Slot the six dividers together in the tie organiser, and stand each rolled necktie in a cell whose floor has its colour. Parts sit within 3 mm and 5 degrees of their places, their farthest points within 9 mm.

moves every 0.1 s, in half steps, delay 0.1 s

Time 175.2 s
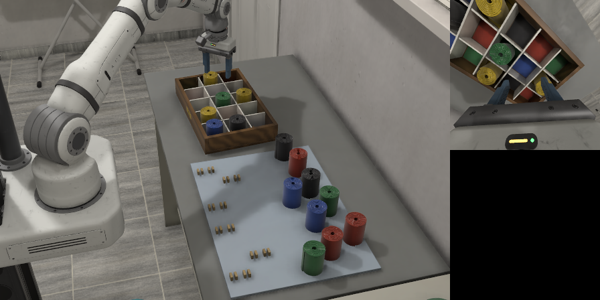C537 R493727653500600500412500547067e450629580

R542500394498510499500
R542500394498510499500
R541500396499508502500
R541500396499508502500
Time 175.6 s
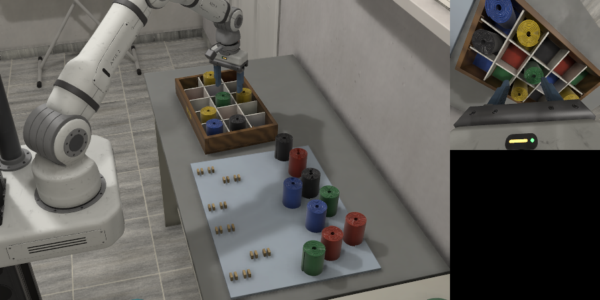C537 R501727633500600500415500552067e455617568

R541502396498510499500
R541500396498510499500
R541500396500508500500
R542500394500508500500
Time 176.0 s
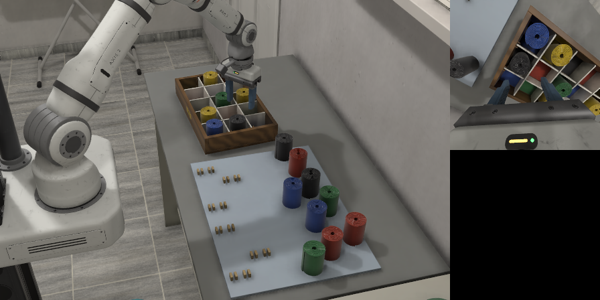C537 R510727608500600500419500559067e459610557

R542500394498508499500
R541500396498508499500
R541502396498510499500
R541500396500510500500
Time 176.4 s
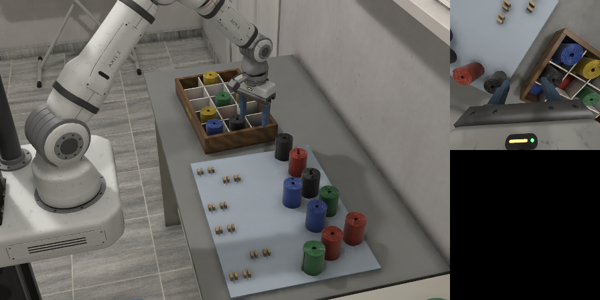C537 R519728586500600500423500563067e464606545

R541500396500508500500
R542500394498508499500
R542502394498510499500
R541500396500510500500
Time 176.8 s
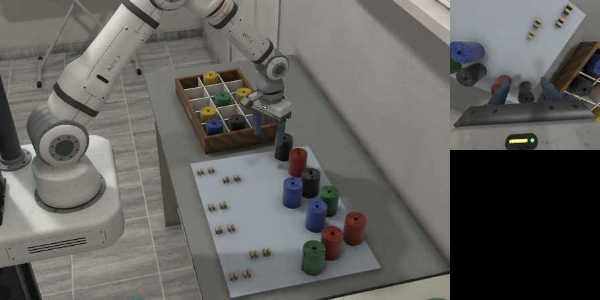C537 R528728563500600500427500568067e469604534

R541500396500508500500
R540500398498508499500
R538506405498508499500
R529512421498508499500
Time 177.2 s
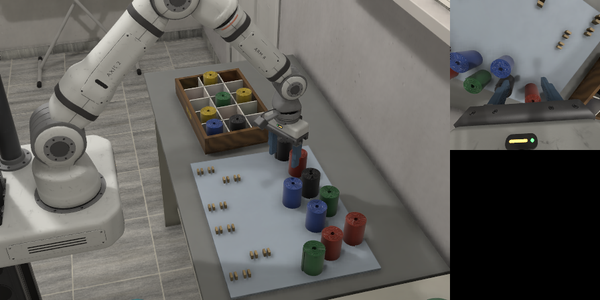C537 R537728541500600500432499573067e473604523

R519518449
R510520474500502500500
R503514491
R501508498
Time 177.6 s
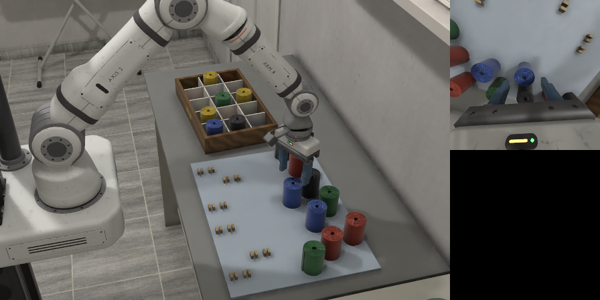C537 R542731529500600500434500576067e477606517

hold
hold
hold
R497514501
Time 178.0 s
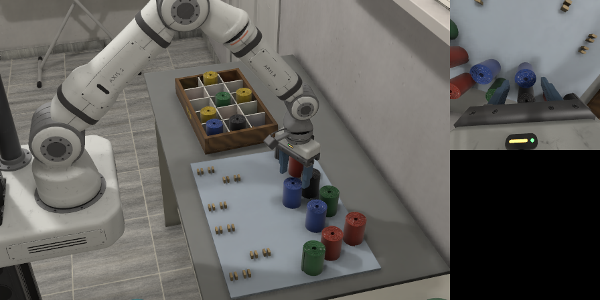C537 R542733529500600500435500576067e478607517

R496528505
R497532503
R499524502
R500516500
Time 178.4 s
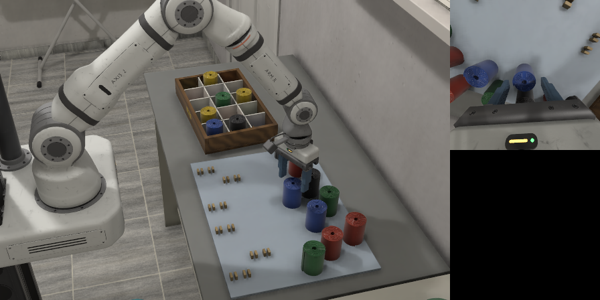C537 R541737529500600500435500576067e480609518

R500508500500500500480
R500506500
hold
R500502500
